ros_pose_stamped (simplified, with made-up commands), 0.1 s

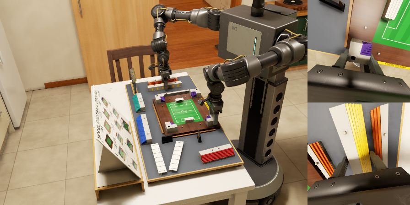R 333 -437 56, 0 -1 -100, -39 -92 1, 64. L 363 48 78, 0 0 -100, -39 -92 0, 54. Base. Camera 1322 992 1090, -44 -70 -56, -82 56 -6
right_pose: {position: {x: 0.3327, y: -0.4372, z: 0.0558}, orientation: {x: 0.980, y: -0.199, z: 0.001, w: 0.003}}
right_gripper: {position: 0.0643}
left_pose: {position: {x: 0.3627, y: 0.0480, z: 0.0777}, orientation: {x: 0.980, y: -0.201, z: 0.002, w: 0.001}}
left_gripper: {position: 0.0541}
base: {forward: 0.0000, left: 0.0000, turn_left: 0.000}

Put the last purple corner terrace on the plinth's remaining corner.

right_pose: {position: {x: 0.3328, y: -0.4373, z: 0.0486}, orientation: {x: 0.980, y: -0.199, z: 0.001, w: 0.003}}
left_pose: {position: {x: 0.3630, y: 0.0478, z: 0.0765}, orientation: {x: 0.980, y: -0.201, z: 0.002, w: 0.002}}
left_gripper: {position: 0.0444}
